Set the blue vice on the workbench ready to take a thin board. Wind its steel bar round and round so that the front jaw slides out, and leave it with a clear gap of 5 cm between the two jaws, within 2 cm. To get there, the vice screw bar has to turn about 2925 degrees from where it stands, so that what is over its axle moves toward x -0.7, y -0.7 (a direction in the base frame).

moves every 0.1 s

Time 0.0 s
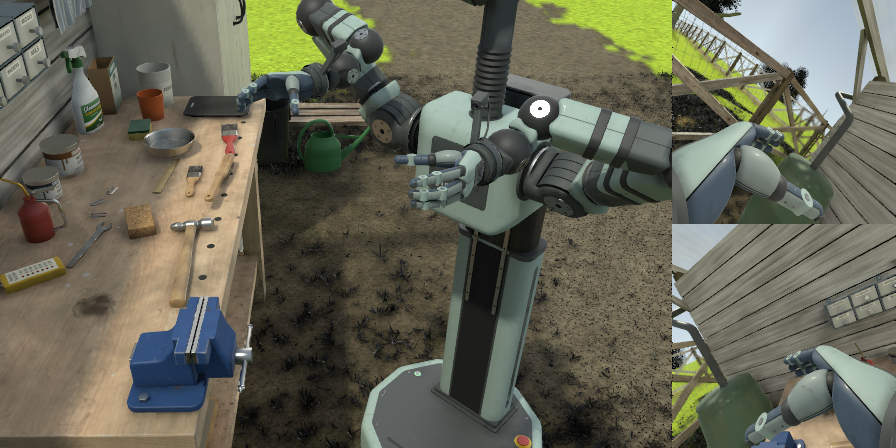C534 R470609510477519404403485520081t513490603i518589604m503590605r489590602e491596607 L524605435401499489489510599081t513510603i518411604m503411605r489410602e628607447

R501499501 L501499501
Lt506497501i500497499m500499500
Lt531478501i501492497m500492499r500497499
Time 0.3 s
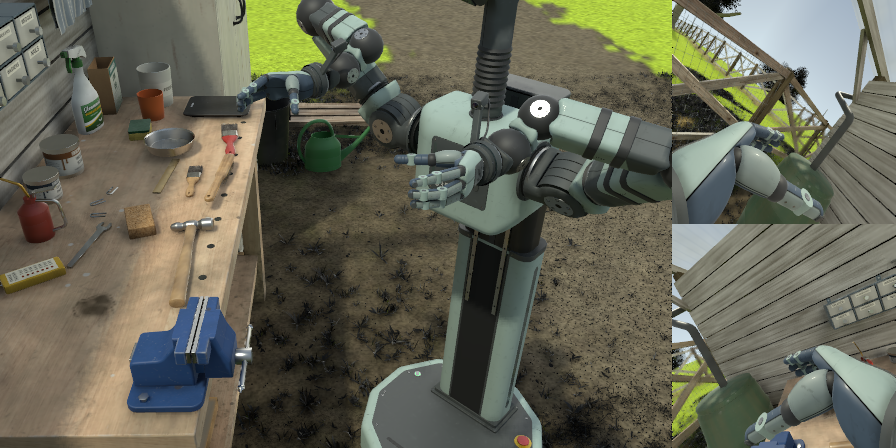C534 R470609510477519405403486520081t513490603i518589604m503590605r489590602e491596607 L524605435401499489489510599081t514510604i518410604m503410605r489410602e628607447

Lt549452489i503479488m500481496r499489496
Lt543431472i504474481m500470487r497477487
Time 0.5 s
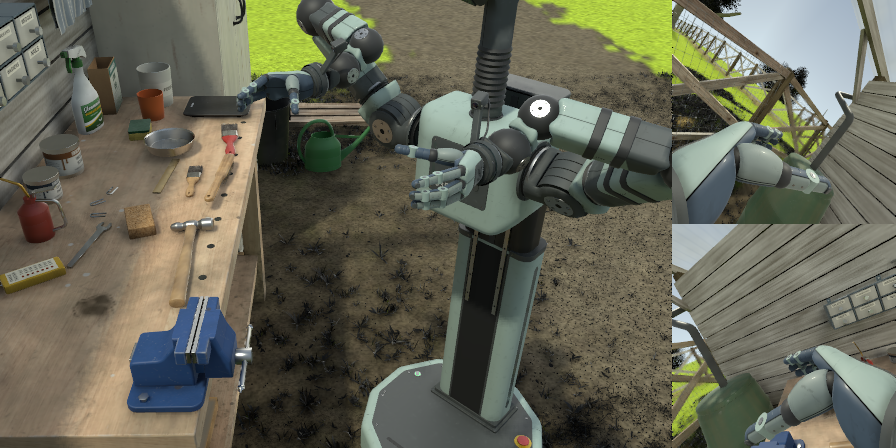C534 R470609510477519405403486520081t513490603i518589604m503590605r489590602e491596607 L524605435401499489489510599081t532500605i518406602m503406605r489408602e628607447

Lt510425460i504477481m500471483r496474483
R501500501 Lt488446469m500484489
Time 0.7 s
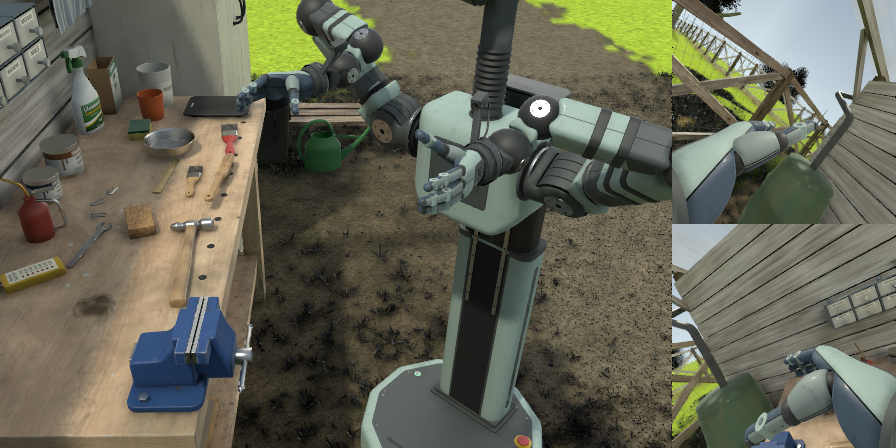C534 R470609510477519405403485520081t513490603i518589604m503590605r489590602e491596607 L524605435401499489489510599048t567444581i521386589m503381594r487388591e628607447

Li501496496m500492493r499492493
Lt488490495i501498498m500498498r500497497
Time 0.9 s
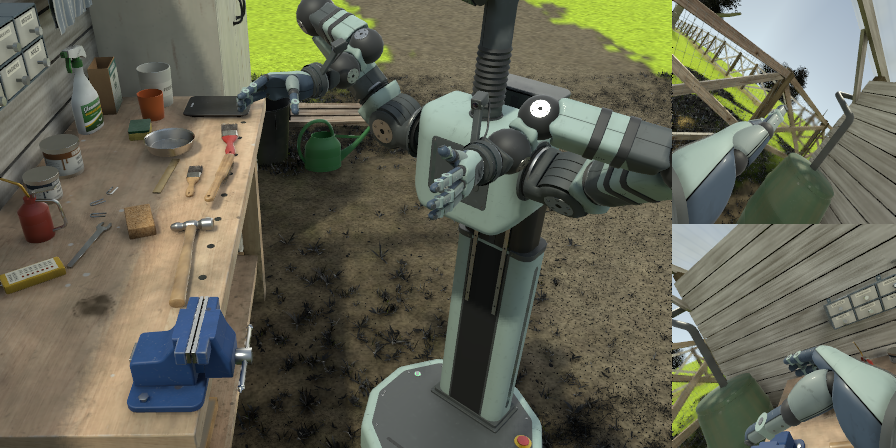C534 R470609510477519404403485520081t513490603i518589604m503590605r489590602e491596607 L524605435401499489489510599029t557420567i522383585m503375590r486381585e628607447

Lt494501504i501506505m500523514r500509508
Lt492508510i502515512m501571512r503550518
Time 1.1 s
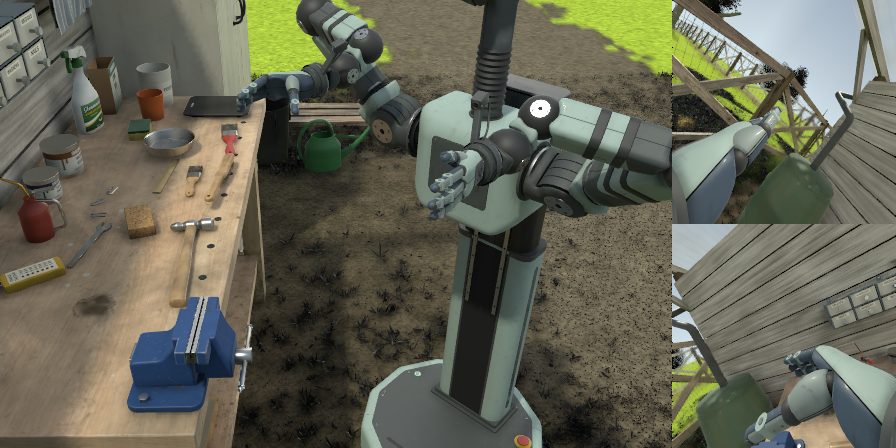C534 R470609510477519404403485520081t513490603i518589604m503590605r489590602e491596607 L524605435401499489489510599025t550415564i523382585m503374589r486380584e628607447

Lt487514513i501521515m501589478r505583495
Lt482515510i501515510m501565453r505574459
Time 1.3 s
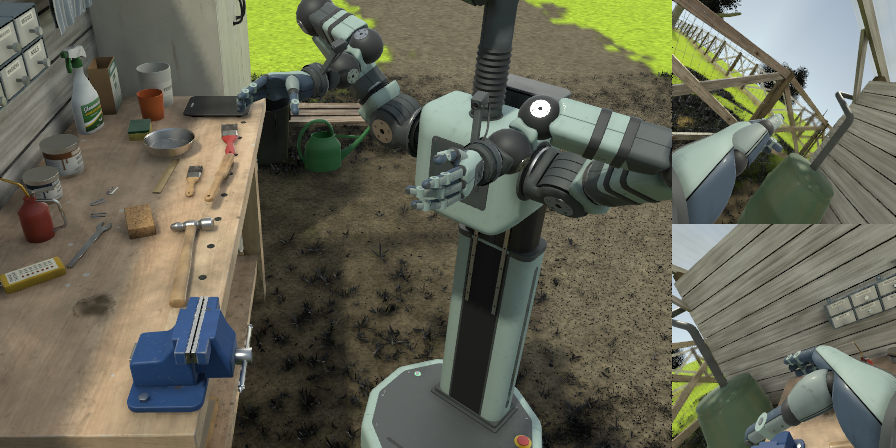C534 R470609510477519405403485520081t513490603i518589604m503590605r489590602e491596607 L524605435401499489489510599000t543423574i524396596m504442600r489430601e628607447

Lt486511506i500511505r503539449
Lt491506502i500506502
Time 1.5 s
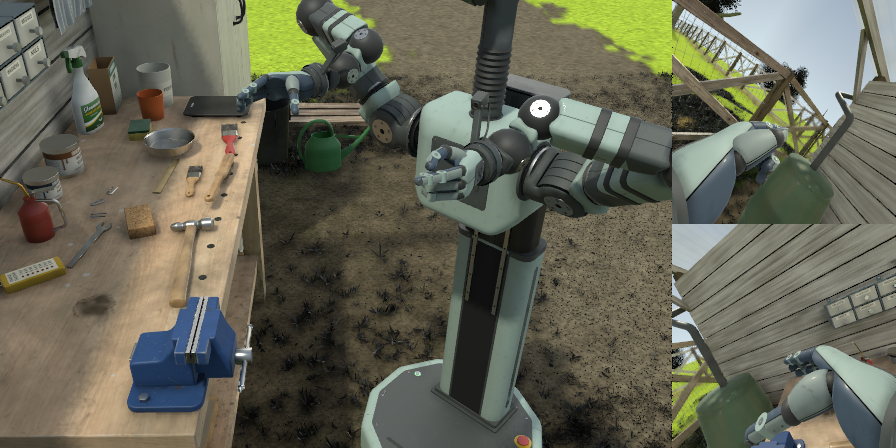C534 R470609510477519404403485520081t513490603i518589604m503590605r489590602e491596607 L524605435401499489489510599000t533429578i524402600m504466567r491468570e628607447

Lt497502500i500504501m500500494
Lt499502501m500499495r500499496
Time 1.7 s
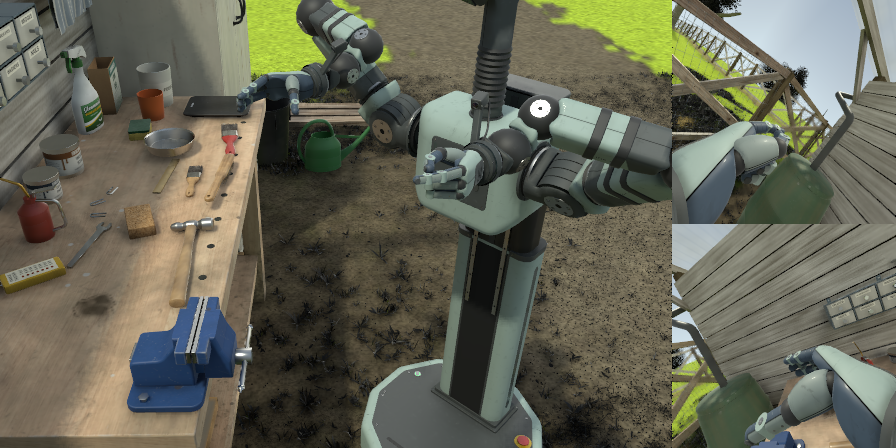C534 R470609510477519404403485520081t513490603i518589604m503590605r489590602e491596607 L524605435401499489489510599000t528433579i524407601m504467558r492469551e628607447

L496508504500502500500t500502500
L489522507501504499500
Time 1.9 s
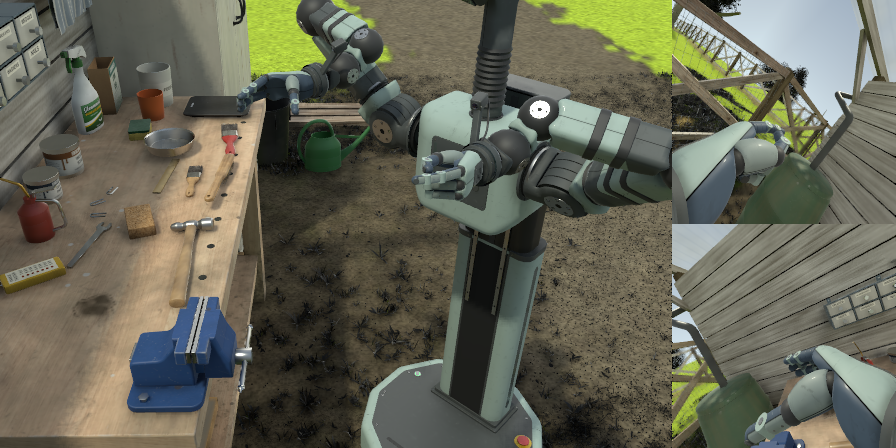C534 R470609510477519404403485520081t513490603i518589604m503590605r489590602e491596607 L524605436401499489489510599000t528433579i524408602m504466555r492468550e628608446

L482534510501506498500
L478541512502508497500
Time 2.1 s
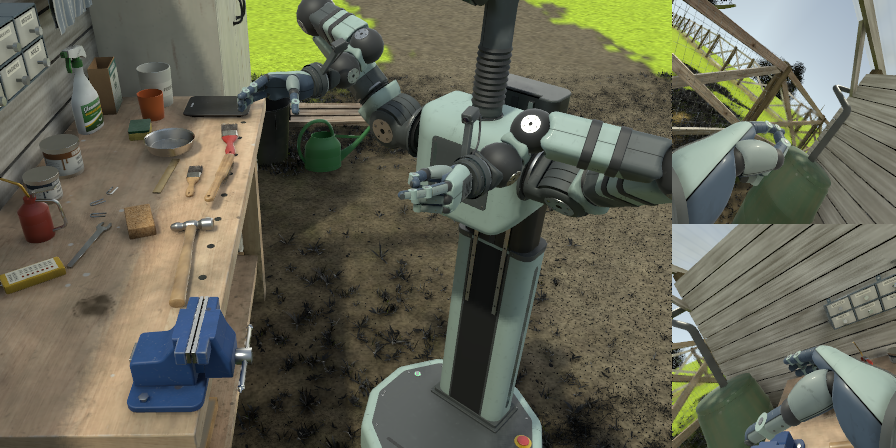C534 R471609510477519405403485520081t513490603i518589604m503590605r489590602e491596607 L520614438400501495495509599000t528435579i524408602m504466554r492468549e625609444

L476544512502509497500
L476545513502509497500
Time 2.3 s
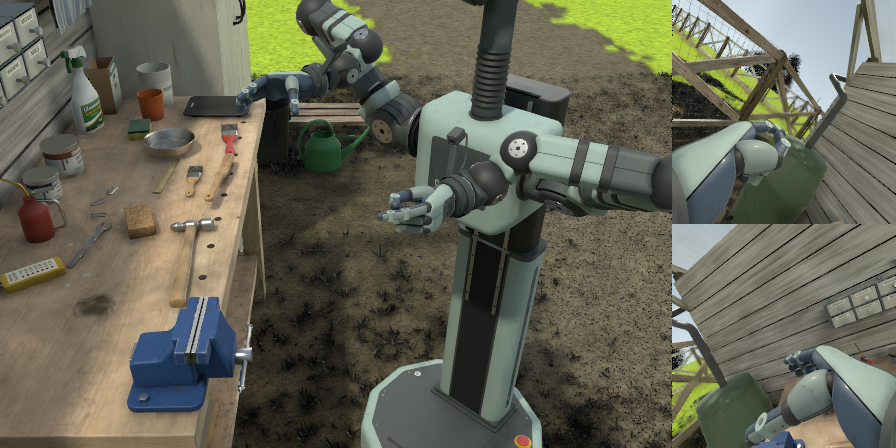C534 R470609510477519405403486520081t513490603i518589604m503590605r489590602e491596607 L515621440400503500500507600000t528435579i524408602m504466554r492468549e622614441

L477545513502509497500
L477544513502509497500
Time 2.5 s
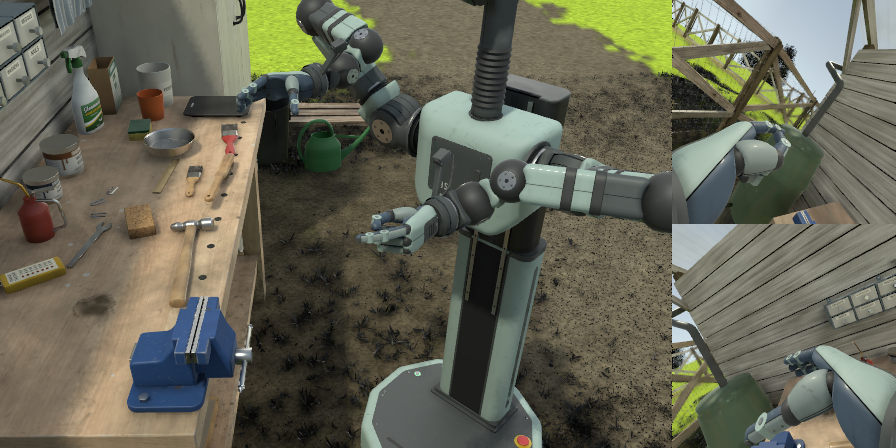C534 R470609510477519405403486520081t513490603i518589604m503590605r489590602e491596607 L510632443400505506507506600000t528435579i524408602m504466554r492468549e619620438

L477544512502509497500
L476544513502509498500e478530490
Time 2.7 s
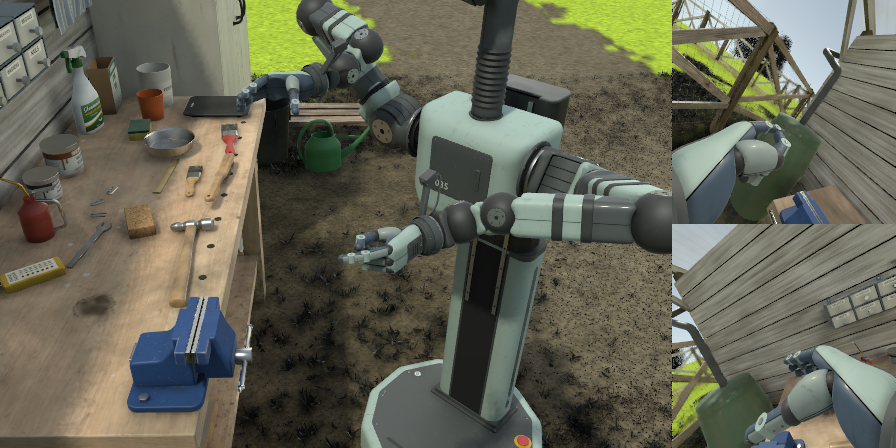C534 R470609510477519405403485520081t513490603i518589604m503590605r489590602e491596607 L503645446401508515515503599000t528435579i524408602m504466554r492468549e615626435

L476543512502509498500e474528493
L475544512502509497500e470524496
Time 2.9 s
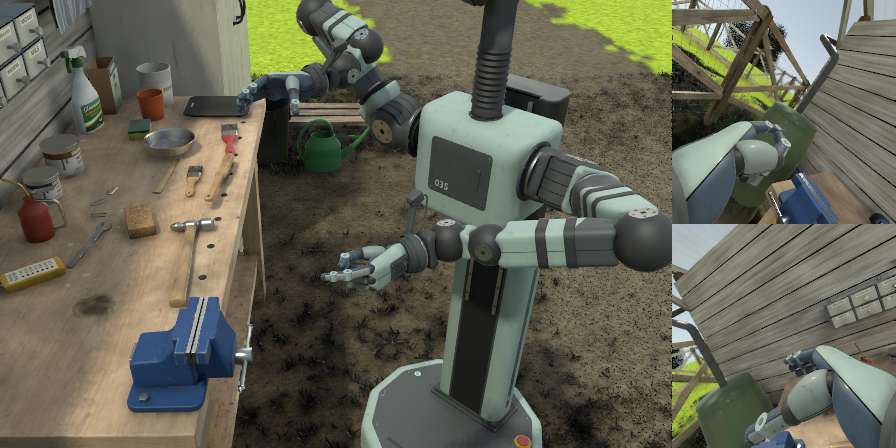C534 R470609510477519405403485520081t513490603i518589604m503590605r489590602e491596607 L497655449403510521521501598000t528435579i524408602m504466554r492468549e610632434

L475543512502509498500e469523498
L475543512502509498500e469524501
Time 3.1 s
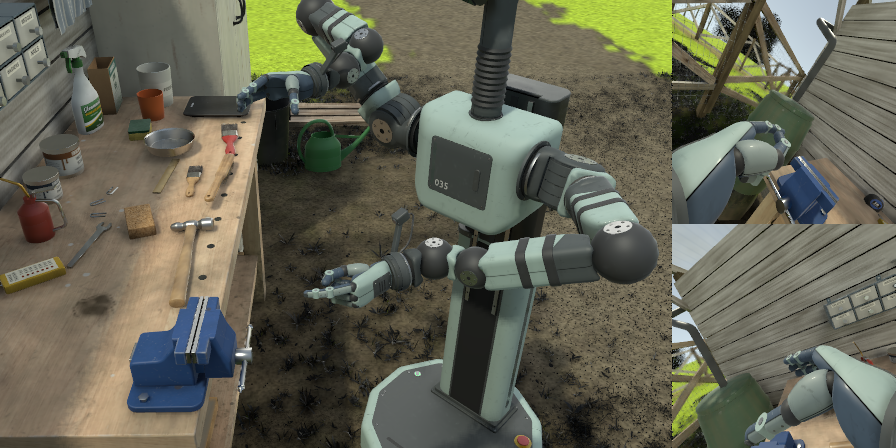C534 R470609510477519405403485520081t513490603i518589604m503590605r489590602e491596607 L493663451404512526526499596000t528435579i524408602m504466554r492468549e603637433

L476544511502509497500
L475545511503509497500
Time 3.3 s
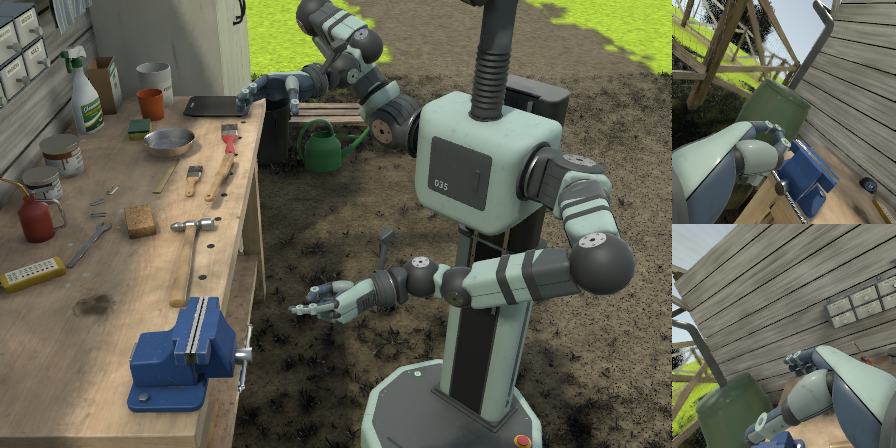C534 R470609510477519405403485520081t513490603i518589604m503590605r489590602e491596607 L486676454407514535535497594000t528435579i524408602m504466554r492468549e596642434

L478538510502508498500
L482532508502507498500
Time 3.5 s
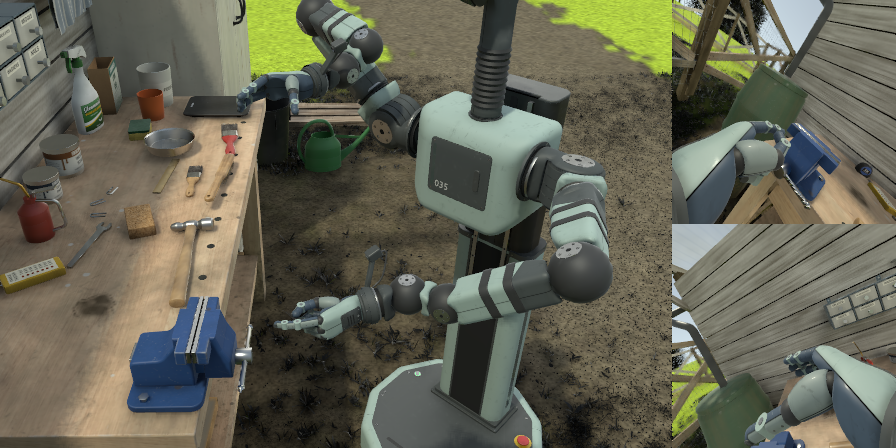C534 R470609510477519405403486520081t513490603i518589604m503590605r489590602e491596607 L481685457410514541541494591000t528435579i524408602m504466554r492468549e590647435

L489521505501504498500
L495513503501502499500
